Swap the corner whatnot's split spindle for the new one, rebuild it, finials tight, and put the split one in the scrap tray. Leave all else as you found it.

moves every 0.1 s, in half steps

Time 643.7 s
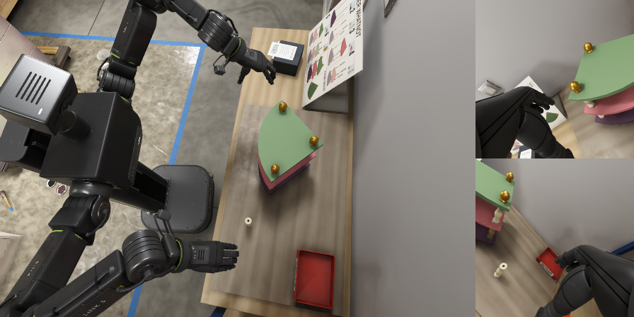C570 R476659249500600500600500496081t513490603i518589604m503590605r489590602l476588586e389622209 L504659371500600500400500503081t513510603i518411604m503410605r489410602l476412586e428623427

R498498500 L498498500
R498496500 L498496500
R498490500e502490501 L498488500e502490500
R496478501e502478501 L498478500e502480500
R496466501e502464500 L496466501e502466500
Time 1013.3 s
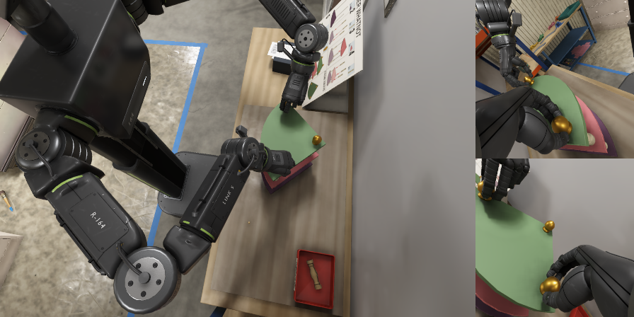C570 R518670305499600500600501503019t510523604i520553605m505556605r492534549l482534544e459608239 L528670356501600501546499589020t514477604i520444605m505446604r492466549l482467544e492611428

R499498502499526498500t503507498i500497499m500497499 L497498503499524502500t499494499i500504499m500502500
R496498501498454501500t500501500i501500500m500501500r500499500l500499501e484480480 L495498505501452502500t500499500i500501500m500501500r500501500l500500501
R496500499498400501500t499500500i500501500m500502500r500499501l500499501 L495498505502398499500t500501500i500499500m500499500r500501501l500501501e470476571
R493500498498372501500t499499500i500502500m500502500 L493498506500372500500t501502500i499498500
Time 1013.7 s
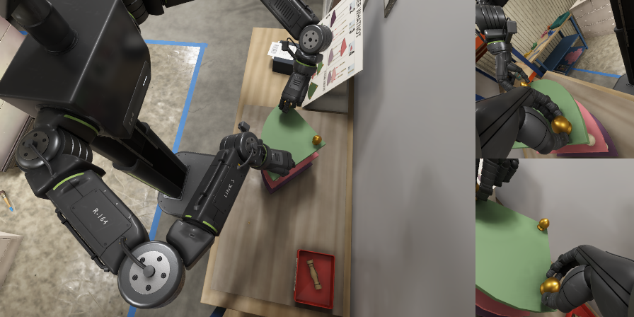C570 R518670305500600500600500509022t511521605i521554605m505557605r492534549l482534544e459605239 L528670356500600501540499591022t513478604i521443606m506445605r492466548l482466544e491610429

R495498495500366500500t499498500i499503500m500502500e470454475 L495498505500366500500t501503500i499498500m500499499
R499496496501374498500t500497500i500503500m500502500 L495498504498372501500t501503500i500498500m500499499
R505494495503384497500t501492500i500510500m500508500r500500502l500500501 L494498502498382501500t500507500i500493499m500492499r500500502l500500501
R505494496503388495500i500510500m500509499l500499503e507544502 L492498500496386501500t499506500i500493499m500491500l500500503e489474513
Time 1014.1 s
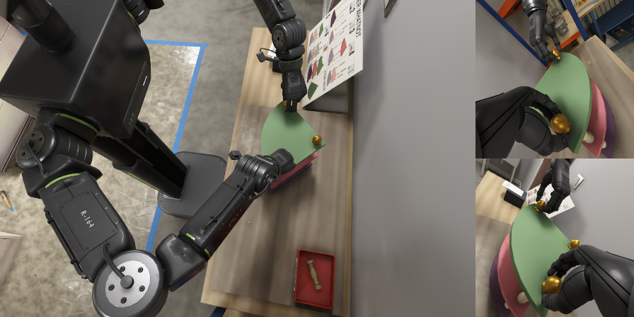C570 R517671304499600499569502572029t510518605i520559605m505561605r492533549l482534544e455600236 L528671357500600502470498595029t514481604i520439606m506441605r492466549l482467544e486600438

R504494499501384498500t502495500i500507500m500506500r499501504 L491496498496384499500m500492500r500499504e493512512
R498498501502374499500t501502500i500498500m500496500r500500503 L497496497498374499500t499499500i500500501m500499500r500500505l501500505
R497498503502364499500t501504500r500500503l500500501 L503494497499364496500t499493500i500503500m500504500l501500503
R497498505504366501500t501505500i500497500m500498500r500500503l501500503 L506494498498368494500t499497500i500502500m500502500
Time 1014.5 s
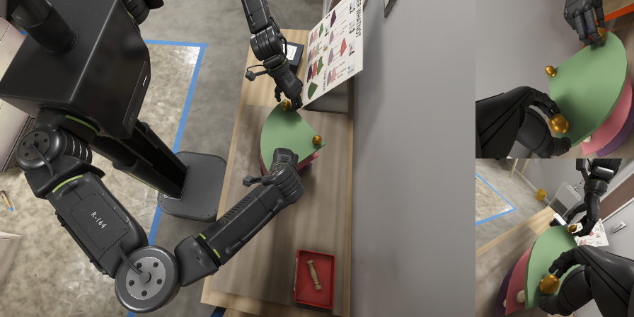C570 R518670304500600498510502599035t512516605i520563605m505563605r492534553l482533547e459610239 L527671357497600501418497557036t513483604i520435605m506436605r492466554l482467549e486603438

R497496503504402501500t501505500i500495500m500496500 L504494499498402494500t500496501i500505500m500504501l500500501
R497496503504442499500t500504500i500495500m500495500 L499496498498442494500t500497500i500504500m500504500
Rt500504500l500500501 Li500504500m500504500
Rt500504500i500495500m501495500 Lt500501500i500505500m500505500
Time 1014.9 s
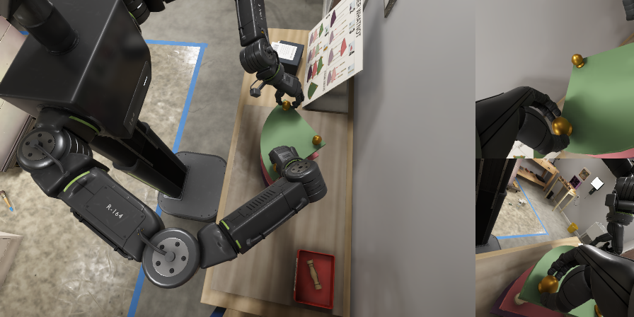C570 R518670304500600501468499595026t513520605i520558605m505559605r492534556l482533550e465614246 L528670357500600500402500519028t513480605i520439605m506440605r492466555l482467550e489606433

Rt500502500i500495500m501495500 Lt500501500m500504500
R498500501498500501500t500499500i500495500m500495500 Li500504500m500504500
R498500501t501502500i499499500m500499500 Li500505500m500505500
Rt501508498i499498499m500498499r500500499l500500499 Li500501500m500505500
